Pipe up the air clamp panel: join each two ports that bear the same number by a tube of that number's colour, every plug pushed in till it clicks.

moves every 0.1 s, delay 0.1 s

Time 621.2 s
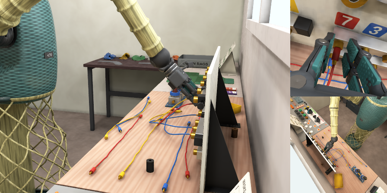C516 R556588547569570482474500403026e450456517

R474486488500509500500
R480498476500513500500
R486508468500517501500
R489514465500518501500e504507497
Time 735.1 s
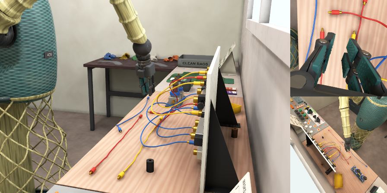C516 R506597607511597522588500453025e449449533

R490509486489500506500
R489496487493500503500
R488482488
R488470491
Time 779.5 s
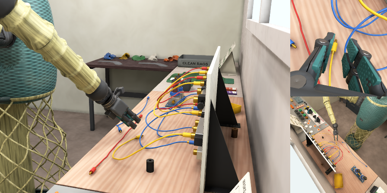C516 R489614544554571546565500424026e410494441

R516528516500499499500
R511527511
R504522505
R501514502
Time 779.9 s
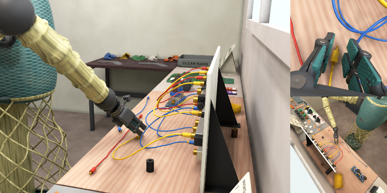C516 R495625550553571546566500425026e419506445

R500506501
hold
R500501501500500500474
hold
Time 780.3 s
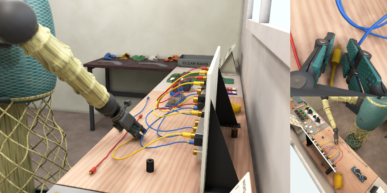C516 R495629551554570546566500425026e420510445

R501501500
R501500499
R500500499500501500500
R500500500
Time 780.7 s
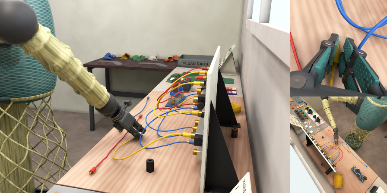C516 R496629551553570547566500425013e420510445

R500500500500500500500
hold
hold
R498488501
R494475502
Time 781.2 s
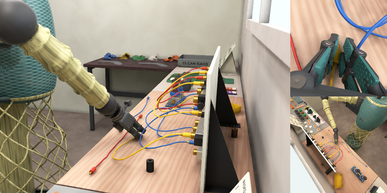C516 R496629550554570546565500424013e420510445

R482468506500503500500e490477497
R471466508500506500500e484482493
R469465500500509500500e477481488
R475465489500511500500e474480489
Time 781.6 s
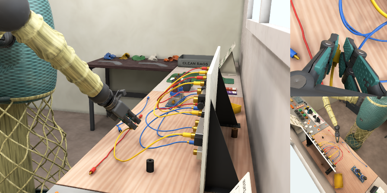C516 R490619552555570545563500422013e415500443

R491466476500513500500e471475488
R507469465500513501500e472472492
R517473460500513501500
R522475458500513500500
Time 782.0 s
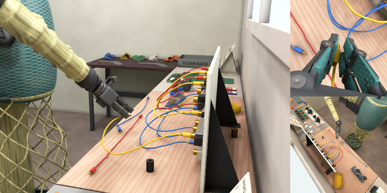C516 R483602543563570533546500411013e403490438

R523475458500513500500
R522475458499514500500e482476500
R523475459499514500500e484479500
R523476459500513500500
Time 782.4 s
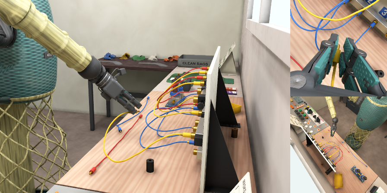C516 R493591524568570520528500404013e393479437

R523476458500513500500
R522475459499513500500
R521475459499513500500e493478508
R522475459499514500500e495480508
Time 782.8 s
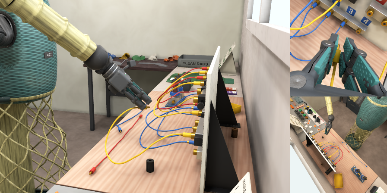C516 R501581508571570508511501401013e388469438

R523476459499514500500e498480509
R523476460500513500500e500480511
R524476460500513500500e503482512
R526477462499513500500e508484513
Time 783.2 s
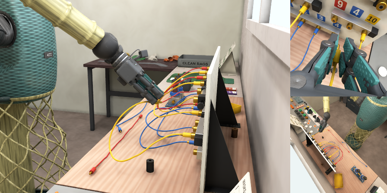C516 R512569487571570492488501401013e386460442

R529484470499510501500e516488514
R533491479499506500500e522493515
R529497488500503500500e521498512
R520499494
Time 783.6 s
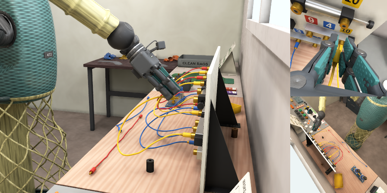C516 R525562473568571482474500403013e392455448

R509499498
R502500500
hold
R501500501
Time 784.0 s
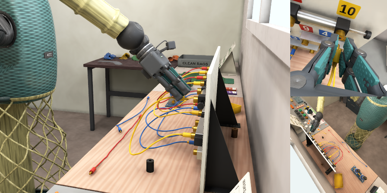C516 R531562471568571481473500404013e396455451

hold
R500499501
R499499500
hold
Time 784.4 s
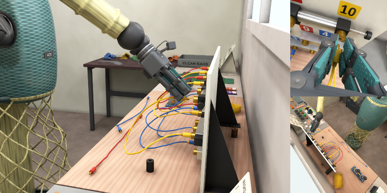C516 R531562471568571481473500404013e396455451

hold
R501500501
R503499500
R504499500
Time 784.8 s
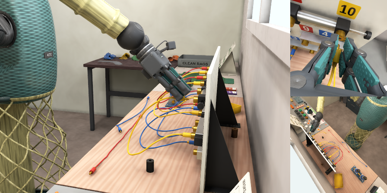C516 R531562471568571481473500404013e396455451

R504500500499501499500
R505500500
R506500499500500500500
R507500499
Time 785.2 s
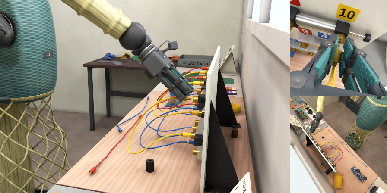C516 R533562471568570480472500404013e398455451

R507499499
R507499498
R509499498
R511500497
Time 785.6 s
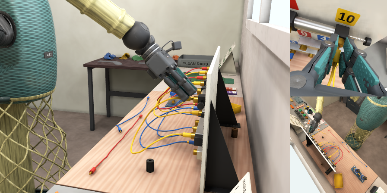C516 R535562470568571481472500404013e400454453

R515500497
R516500497
R518500496
R519500496
